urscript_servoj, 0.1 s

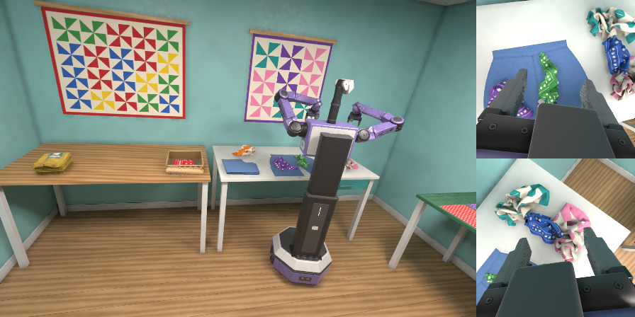R joints 155 70 45 116 51 101 -144, 519 -377 439, 52 -27 -81, -46 -89 0, 79. L joints 140 27 70 114 74 83 -125, 479 27 440, 57 -6 -82, -10 -100 0, 79. Torso joints 833. Base. Camera -1607 617 881, 92 1 -39, 5 -99 9
servoj([2.7138, 1.2192, 0.7858, 2.0291, 0.8840, 1.7567, -2.5161]) # right
rq_move(41) # right
servoj([2.4476, 0.4770, 1.2239, 1.9941, 1.2954, 1.4428, -2.1808]) # left
rq_move(39) # left
set_torso([0.833])
set_base([0.000, 0.000, 0.0000])

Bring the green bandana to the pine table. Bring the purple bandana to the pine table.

servoj([2.7180, 1.2245, 0.7844, 2.0321, 0.8815, 1.7593, -2.5192]) # right
servoj([2.4482, 0.4755, 1.2243, 1.9943, 1.2952, 1.4436, -2.1797]) # left
set_base([0.013, 0.001, 0.0860])
